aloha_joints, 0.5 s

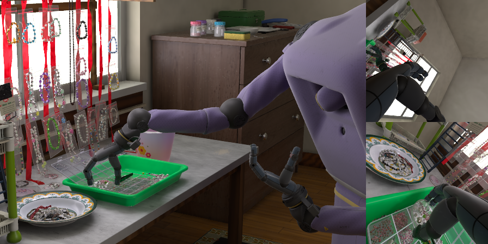R joints 68 12 -11 55 5 -57 20, 810 -325 471, 2 0 -100, 97 -26 2, 60, tips 17 3 106, 26 79 107, 7 79 107. L joints 26 13 -57 90 28 72 142, 455 56 641, 0 -1 100, -94 34 1, 83, tips 17 11 104, 26 -92 107, 7 -92 107. Torso joints 19. Camera 1070 1348 1043, -28 -93 -23, -96 28 2
[0.446, 0.232, -1.000, 1.563, 0.492, 1.265, 2.475, 1.00, 0.017, 0.011, 0.104, 0.026, -0.092, 0.107, 0.007, -0.092, 0.107, 1.182, 0.215, -0.188, 0.962, 0.080, -1.003, 0.341, 0.73, 0.017, 0.003, 0.106, 0.026, 0.079, 0.107, 0.007, 0.079, 0.107, 0.019]

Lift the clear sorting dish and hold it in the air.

[0.513, 0.140, -1.002, 1.462, 0.496, 1.248, 2.478, 1.00, 0.017, 0.011, 0.104, 0.026, -0.092, 0.107, 0.007, -0.092, 0.107, 1.160, 0.269, -0.174, 1.329, 0.214, -1.320, 0.213, 0.55, 0.017, 0.014, 0.106, 0.026, 0.072, 0.107, 0.007, 0.075, 0.106, 0.019]
